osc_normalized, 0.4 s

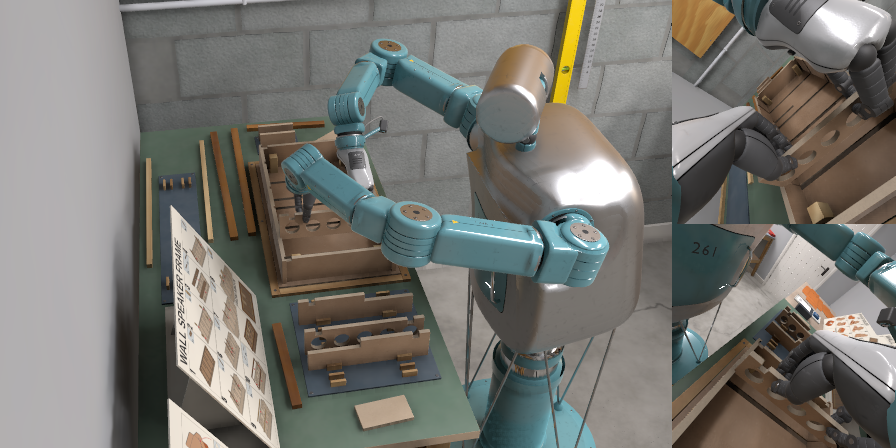R 396 -146 122, 0 1 -100, 2 100 1, 3, tips 15 38 123, 20 55 125, 4 56 125. L 520 -149 123, 0 0 -100, 2 100 0, 3, tips 15 -37 124, 21 -54 125, 4 -55 124. Base. Camera 742 1268 1197, -16 -78 -61, -98 20 1

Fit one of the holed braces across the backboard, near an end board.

[0.005, 0.007, -0.181, -0.003, 0.009, -0.002, 1.00, 0.000, 0.000, 0.000, 0.000, 0.000, 0.000, 0.000, 0.000, 0.000, 0.008, 0.003, -0.183, -0.002, 0.009, 0.003, 1.00, 0.000, 0.000, 0.000, 0.000, 0.000, 0.000, 0.000, 0.000, 0.000, 0.000, 0.000, 0.000]
